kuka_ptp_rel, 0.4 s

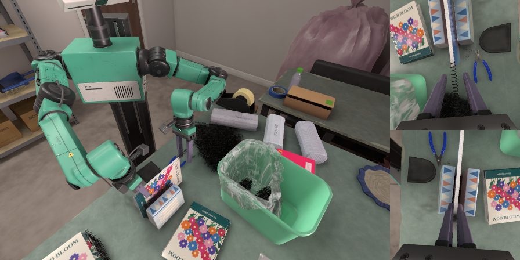R joints 92 -17 -127 21 -39 79 -102, 492 135 125, -13 21 -97, 73 68 5, 6. L joints -16 69 20 126 -110 92 -22, 363 276 130, 24 -1 -97, -73 -66 -17, 36. Torso joints 714. Camera 832 251 708, -73 10 -68, 12 99 1

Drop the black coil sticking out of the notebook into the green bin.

R: PTP_REL {A1 0.14, A2 0.19, A3 0.08, A4 0.39, A5 -0.05, A6 -0.14, A7 0.10}
R: GRIP(3.9)
L: PTP_REL {A1 -22.43, A2 -26.38, A3 28.07, A4 7.71, A5 -2.14, A6 -5.00, A7 -25.82}
